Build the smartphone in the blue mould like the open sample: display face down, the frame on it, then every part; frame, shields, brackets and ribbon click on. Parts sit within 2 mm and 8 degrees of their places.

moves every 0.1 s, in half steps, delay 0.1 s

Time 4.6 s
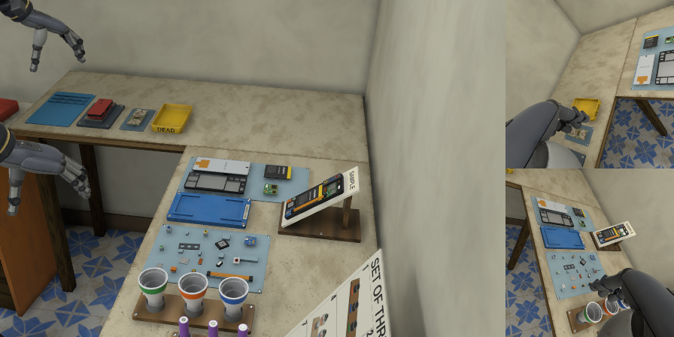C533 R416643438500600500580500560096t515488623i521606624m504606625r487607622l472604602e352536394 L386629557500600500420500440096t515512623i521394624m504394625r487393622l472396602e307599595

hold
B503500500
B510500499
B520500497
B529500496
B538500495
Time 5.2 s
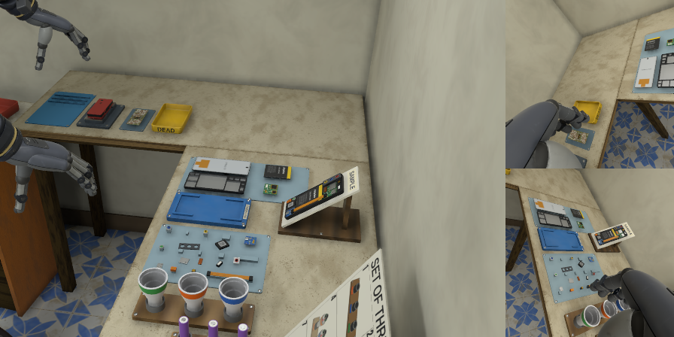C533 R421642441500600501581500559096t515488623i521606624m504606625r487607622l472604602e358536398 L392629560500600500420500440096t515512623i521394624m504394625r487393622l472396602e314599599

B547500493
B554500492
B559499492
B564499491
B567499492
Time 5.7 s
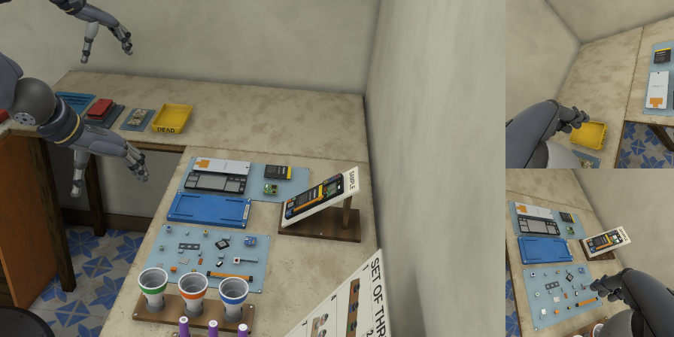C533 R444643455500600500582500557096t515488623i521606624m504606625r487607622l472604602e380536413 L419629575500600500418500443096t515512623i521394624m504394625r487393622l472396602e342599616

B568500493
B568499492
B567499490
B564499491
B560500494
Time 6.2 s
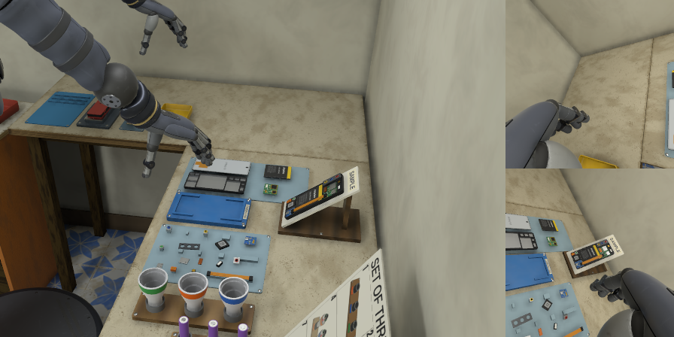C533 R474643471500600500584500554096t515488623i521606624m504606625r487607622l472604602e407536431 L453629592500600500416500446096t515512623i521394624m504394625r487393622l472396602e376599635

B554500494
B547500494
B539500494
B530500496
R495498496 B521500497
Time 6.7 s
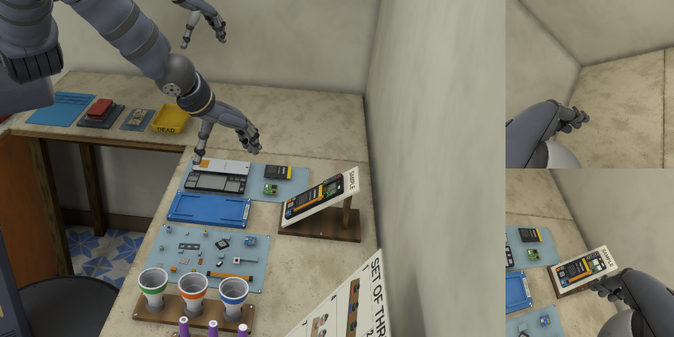C533 R493643481500600500585500553096t515488623i521606624m504606625r487607622l472604602e426536443 L475630603500600500415499447096t515512623i521394624m504394625r487393622l472396602e399599647

B511500498
B503500496
B500500488
B500500476
R500500497 B500500463
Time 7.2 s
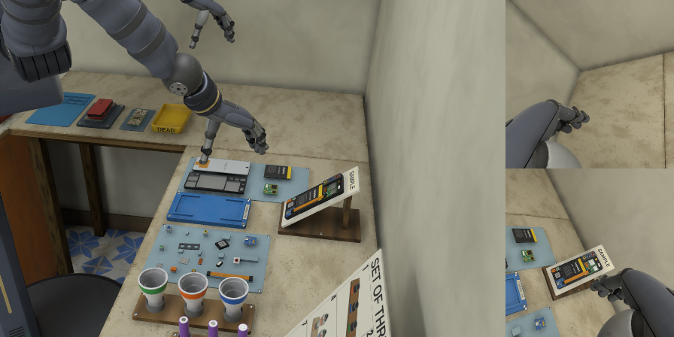C533 R493643478500600500587500549096t515488623i521606624m504606625r487607622l472604602e425536442 L479629599500600500413500451096t515512623i521394624m504394625r487393622l472396602e406599647

R502502497 L504502498 B500500452
L502500497 B500500443
B500500435
R497498498 L497498498 B500500429
B500500425
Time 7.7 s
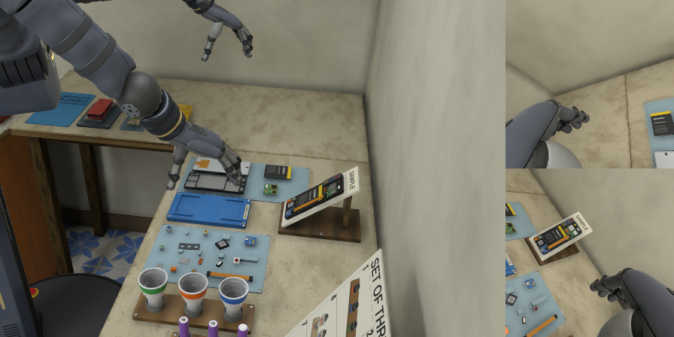C533 R478643449500600500596500529096t515488623i521606624m504606625r487607622l472604602e403536429 L491629571500600500404500471096t515512623i521394624m504394625r487393622l472396602e430599633

R498500499 L500500497 B500500424
B500500425
B500500427
B500500432
B500500439
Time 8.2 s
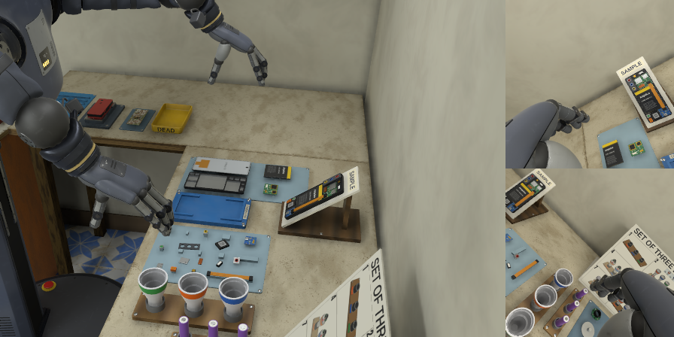C533 R449643418500600501600500501096t515488623i521606624m504606625r487607622l472604602e372536421 L496629532500600500400500498096t515512623i521394624m504394625r487393622l472396602e455599609

L500498503 B500500448
R502500504 B500500458
L502500504 B500500470
B500500483
R503498502 L501500506
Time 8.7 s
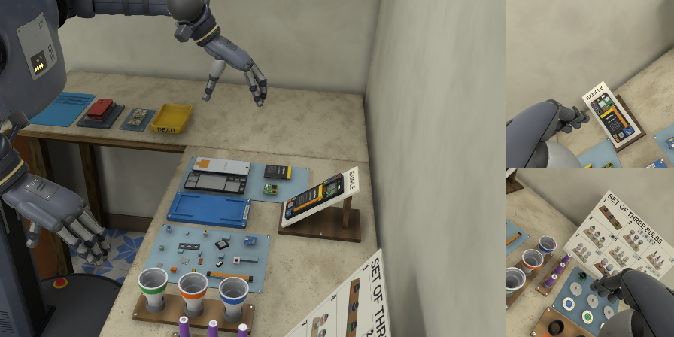C533 R432643407500600501599500487096t515488623i521606624m504606625r487607622l472604602e356536420 L495629512500600500401500513096t515512623i521394624m504394625r487393622l472396602e465599595

hold
hold
hold
hold
hold
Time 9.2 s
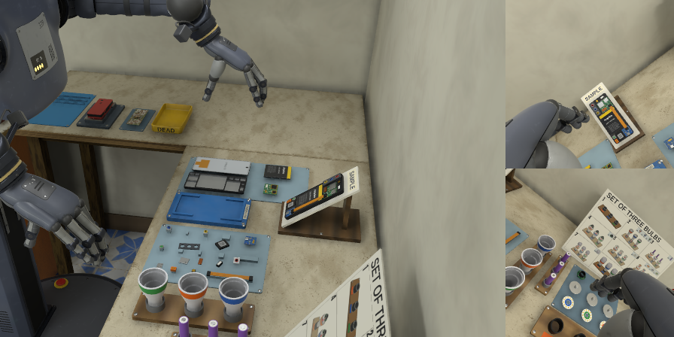C533 R433643407500600500599500487096t515488623i521606624m504606625r487607622l472604602e357536420 L495629513500600500401500513096t515512623i521394624m504394625r487393622l472396602e465599595

hold
Li501500500r500513502l500503502
Li502500500m501500500r500540494l502524507
Li502500500m502500500r502561468l506556494
Lm502500500r503550450l507560465
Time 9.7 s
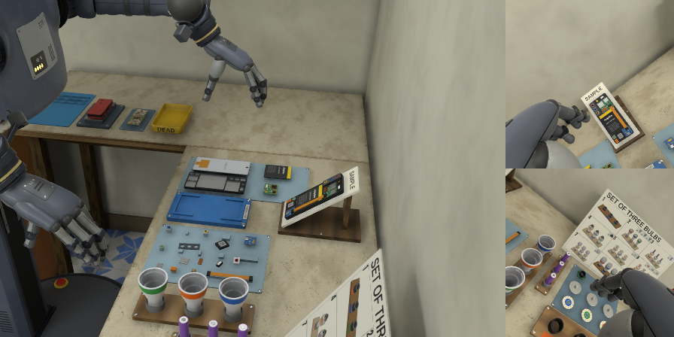C533 R433643407500600500599500487096t515488623i521606624m504606625r487607622l472604602e357536420 L495629513500600500401500513096t515512623i523395624m505394625r487437613l474425609e465599595

Lr502524457l504537454
Lr501505479l501509465
hold
Lr500500495l501499495
Rm500497500 Lr500499495
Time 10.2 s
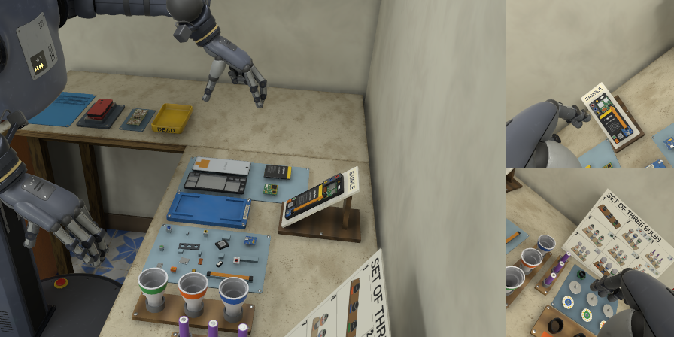C533 R433643407500600500599500487096t515488623i521606624m504606625r487607622l472604602e357536420 L495629513500600500401500513096t515512623i523394624m506394625r490461570l478461561e465599595

Ri498500500m500480498r500487501l500497502 Lr500500498
Ri496500500m501453483r500460494l502476507 Lr500500498
Ri495500500m502445459r502439468l506444494 Lr500500499
Rm502461454r503450451l507440465
Ri498500500m501485468r502477453l504463454
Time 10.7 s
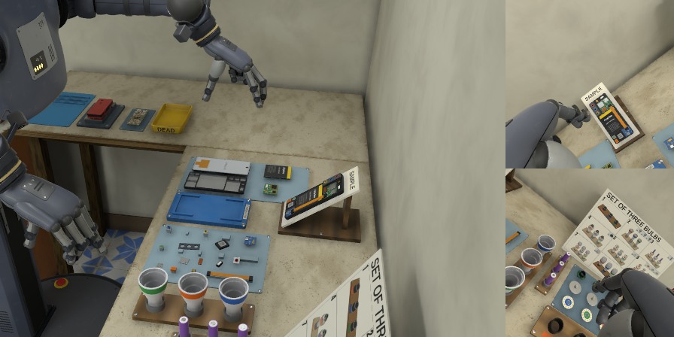C533 R433643407500600500599500487073t515488623i516605624m506546588r489544592l477548596e357536420 L495629513500600500401500513096t515512623i523394624m506394625r490460566l479461560e465599595

Rl501492467
Rm500500496r500500491l500501486
hold
R502500501l501500497
R506500502500498497500
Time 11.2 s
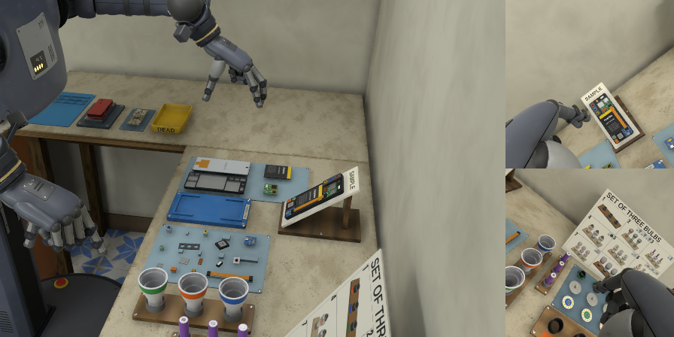C533 R433643407500600500599500487072t515488623i515605624m506544574r490540566l478539561e357536420 L495629513500600500401500513096t515512623i523394624m506394625r490460566l479461560e465599595

R512502501498496493500
R519504502497496490500
R526506503497494488500
R535508504495494483500
R541510506492492481500e491544463
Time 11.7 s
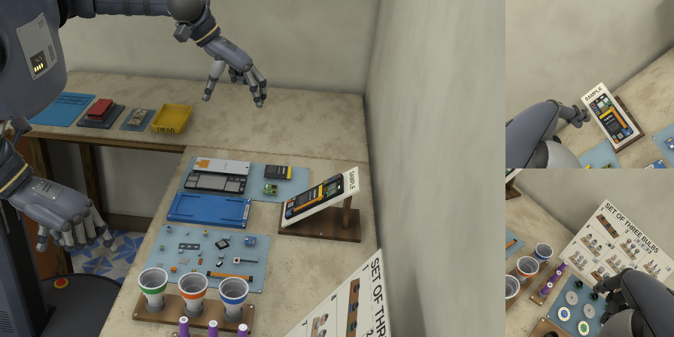C533 R439644408510599498599490492072t515488623i515606624m506544574r490540566l479539560e356541415 L495629513500600500401500513096t515512623i523394624m506394625r490460566l479461560e465599595

R543510506490492480500e491554457
R548510504489494479500e492560455
R548512504489496479500e495568455
R548516507486498482500e497578455
R549518508484500482500e500584454
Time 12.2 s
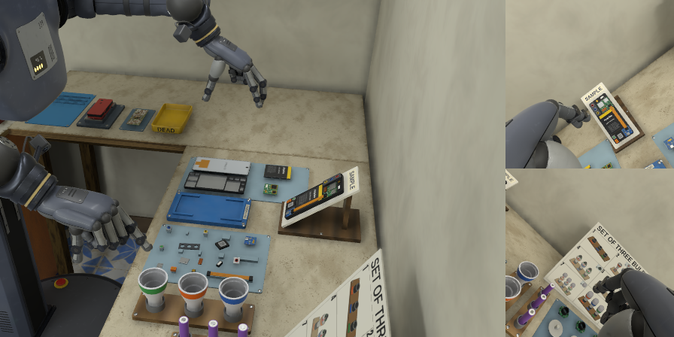C533 R453647409529595489596471499072t515488623i515606624m506544574r490540566l479539560e355559403 L495629513500600500401500513096t515512623i523394624m506394625r490460566l479461560e465599595

R545520510483502486500e505592458
R543526513482502494500e508602461
R538530520483502499500e517608468
R533528523479500504500e526602477
R524518521470498509500e525596484
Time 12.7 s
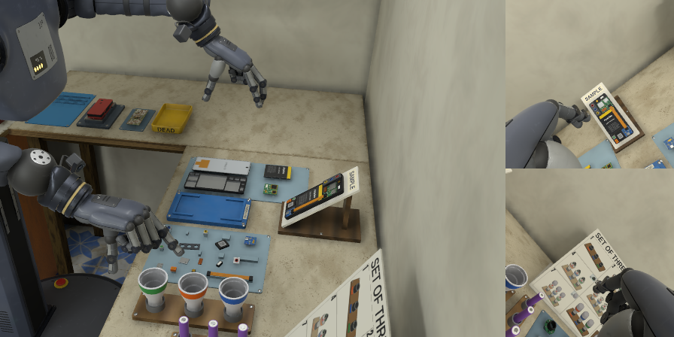C533 R464654412533591473594467503072t515488623i515606624m506544574r490540566l479539560e359585393 L495629513500600500401500513096t515512623i523394624m506394625r490460566l479461560e465599595

R518508519463496514500
R517502524471496518500
R522506533488498519500
R531508547506498518500e550604511
R534508560516496518500e556602519
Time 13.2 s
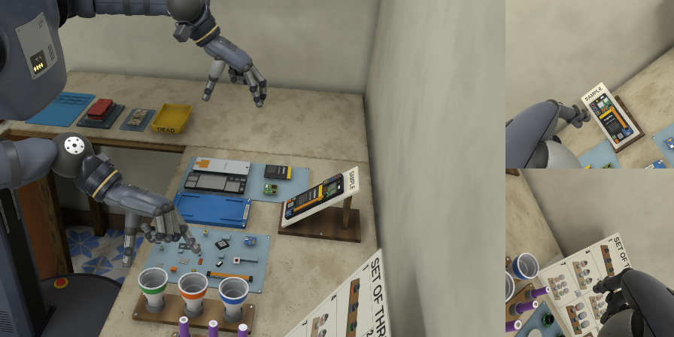C533 R470656420520589459598483510072t515488623i515606624m506544574r490540566l479539560e369612393 L495629513500600500401500513096t515512623i523394624m506394625r490460566l479461560e465599595

R530506569519492518500e556596526
R525502575519484518500e558584533
R520498582521480519500e560574537
R516492584519476518500e562564541
R511488583519472515500e558556543
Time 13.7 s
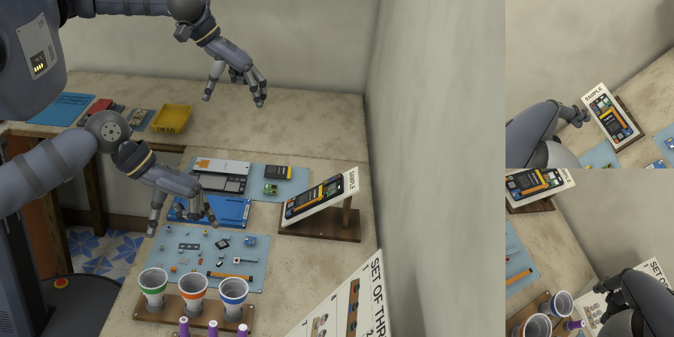C533 R476657442508597479597497523072t515488623i515606624m506544574r490540566l479539560e385634403 L495629513500600500401500513096t515512623i523394624m506394625r490460566l479461560e465599595

R508484580517470514500e555548543
R505480575517470511500e552540544
R501478567514470508500e546534541
R497480559512472507500e540528539
R498480552511476506500e537520534
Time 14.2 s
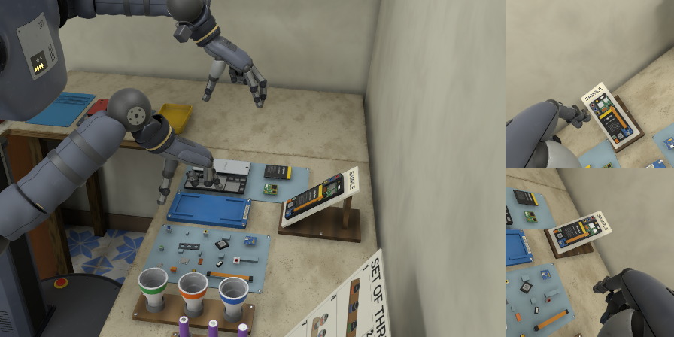C533 R476652462502600494587501549072t515488623i515606624m506544574r490540566l479539560e399644414 L495629513500600500401500513096t515512623i523394624m506394625r490460566l479461560e465599595

R497484543509480505500e529516528
R495486532506484502500e523512523
R498488522504488501500e515508517
R499494512504492501500
hold
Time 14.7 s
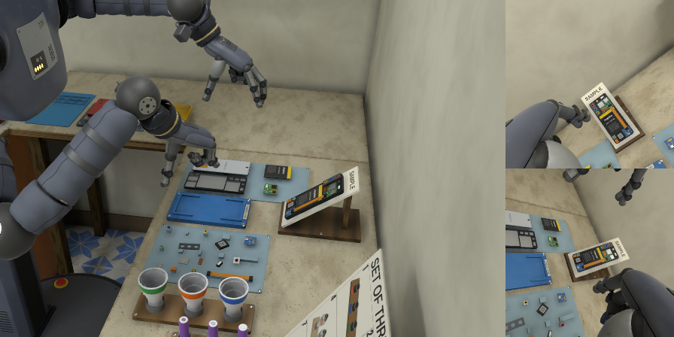C533 R476648470500600500579500561072t515488623i515606624m506544574r490540566l479539560e404647420 L495629513500600500401500513096t515512623i523394624m506394625r490460566l479461560e465599595

R499500502500500500500
R500500500
hold
hold
R500508500e500510500 L500508500e500508500
R500522500e500524500 L500522500e500522500
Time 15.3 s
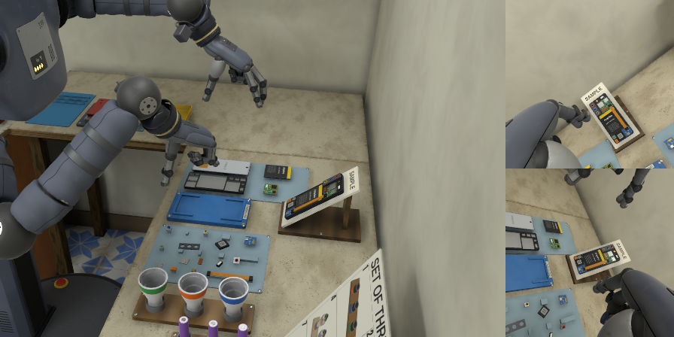C533 R476649470500600500579500561072t515488623i515606624m506544574r490540566l479539560e404648420 L495629513500600500401500513096t515512623i523394624m506394625r490460566l479461560e465600595

R500536500e500536500 L500536500e500536500
R500546500e497544500 L500546500e500546500
R500552500e494548501 L500554500e499550502
R500550500e497546500 L500550500e499546502
R500544500e500544500 L499544502e500544500
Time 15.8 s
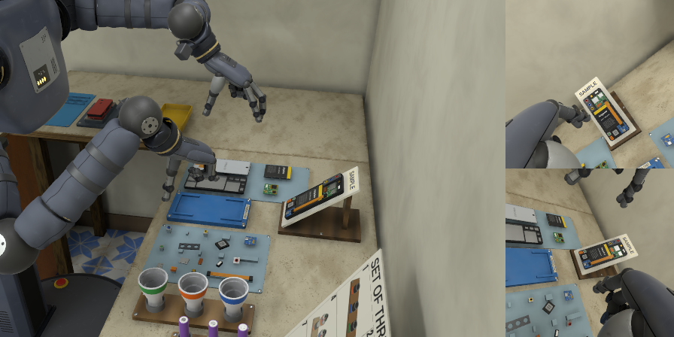C533 R476660470500600500579500561072t515488623i515606624m506544574r490540566l479539560e403659420 L495641513500600500401500513096t515512623i523394624m506394625r490460566l479461560e465612595

R500542500e500542500 L499542502e500544500
R499538502e500540500 L500540500e500540500
R499538502e500540500 L500538500e500538500
R500538500e500540500 L500538500e500540500
R500534500e503538500 L500534500e500538500
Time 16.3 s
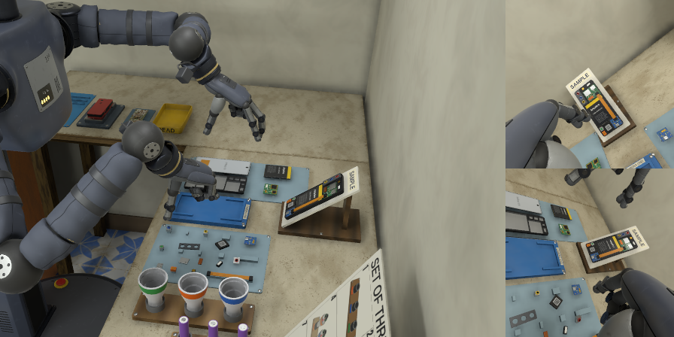C533 R476672470500600500579500561072t515488623i515606624m506544574r490540566l479539560e403670420 L495652513500600500401500513096t515512623i523394624m506394625r490460566l479461560e465623596

R500524500e508532499 L500524500e501530498
hold
hold
hold
hold
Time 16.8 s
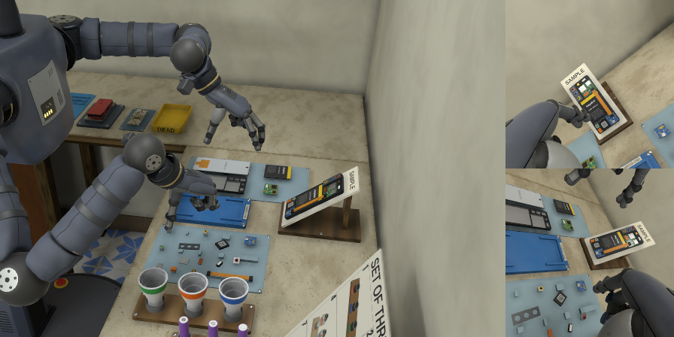C533 R476676470500600500579500561072t515488623i515606624m506544574r490540566l479539560e405674420 L495656513500600500401500513096t515512623i523394624m506394625r490460566l479461560e465627595

hold
L498508516500508500500t500495501i501508501m500505500
L494516533500518500500t500488501i501515501m500512500
L492526555500534500500t500488501i500514501m500512500
L491534569500548500500t500487500i500509500m500512500
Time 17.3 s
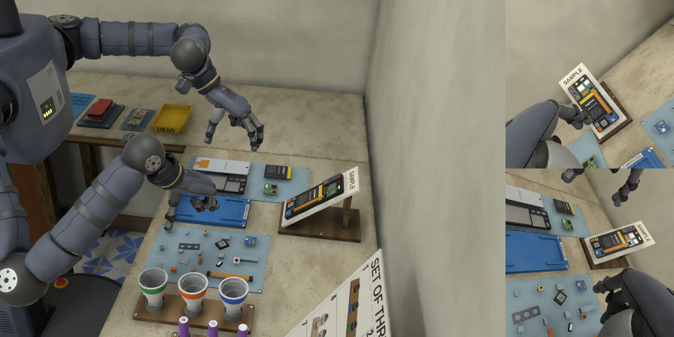C533 R476676470500600500579500561072t515488623i515606624m506544574r490540566l479539560e404674420 L494659518500600500403500522085t515504624i524406626m506402625r490460566l479461560e463630605

L492536575500556500500t500495500m500505500
L492534572500560500500t500495500m500505500
L490532568499560502500t500494500i500502500
L491532564499560502500t500484500i499507500m500507500r500500498l500500498e450510583
L492532562500560500500t500495500i500502500m500503500r500500499l500500499e453506570
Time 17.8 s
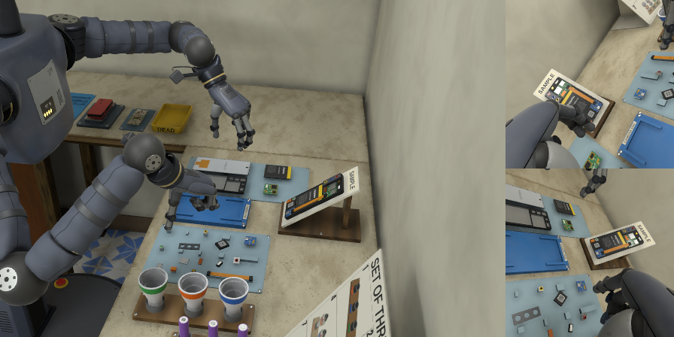C533 R476676470500600500579500561072t515488623i515606624m506544574r490540566l479539560e404675420 L492668537500600500428500569065t515492624i524413626m506412625r490460566l479461560e451636632

L492532562500560500500t500504500i500498500m500499500l500500501
L492536562500560500500m500498500r500500501l500500501
L493540561500560500500
L492546562500560500500
L492554565500560500500
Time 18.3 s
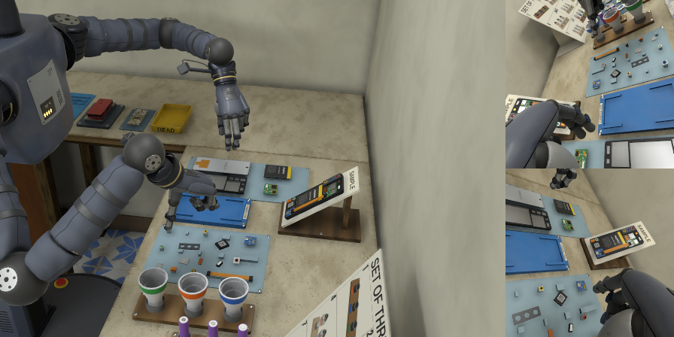C533 R476676470500600500579500561072t515488623i515606624m506544574r490540566l479539560e404675420 L489678554500600500475500597066t515493624i524413626m506413625r490460566l479461559e441640643

L492564565500554500500
L492570562500544500500
L494558546501526498500
L496540528
L497520513
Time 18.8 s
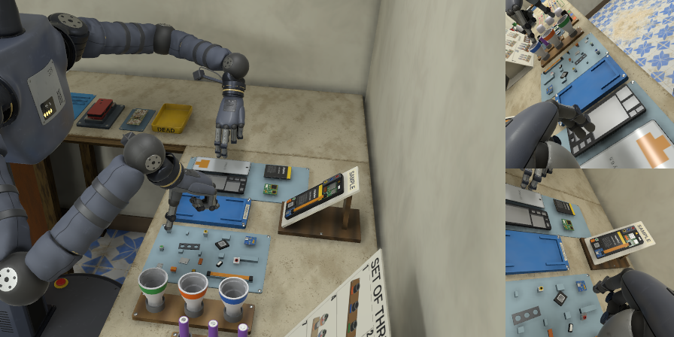C533 R476676470500600500579500561072t515488623i515606624m506544574r490540566l479539560e404675420 L487694569500600500513500599066t515493624i524413626m506413625r490460566l479461559e436645646

hold
hold
hold
hold
Rt500504501i500496501 L498506496
Rt500512501i500489501 L495516493
